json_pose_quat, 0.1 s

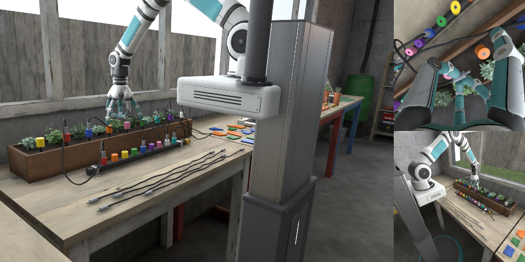R 641 42 166, -1 0 -100, 100 1 -1, 9, tips 0 -13 132, 89 -29 145, 7 10 132, -7 11 132, -89 -29 145. Base. Camera -383 826 455, 59 -77 -25, -78 -62 5
{"arm": {"position": [0.641, 0.042, 0.166], "rotation": [0.003, -0.705, -0.709, 0.001], "gripper": 0.009, "thumb": [0.000, -0.013, 0.132], "index": [0.089, -0.029, 0.145], "middle": [0.007, 0.010, 0.132], "ring": [-0.007, 0.011, 0.132], "little": [-0.089, -0.029, 0.145]}, "base": [0.000, 0.000, 0.000]}

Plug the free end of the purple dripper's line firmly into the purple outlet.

{"arm": {"position": [0.640, 0.042, 0.148], "rotation": [0.001, -0.705, -0.709, -0.001], "gripper": 0.000, "thumb": [0.000, -0.003, 0.126], "middle": [0.003, 0.003, 0.126], "ring": [-0.003, 0.004, 0.126], "little": [-0.090, -0.029, 0.145]}}
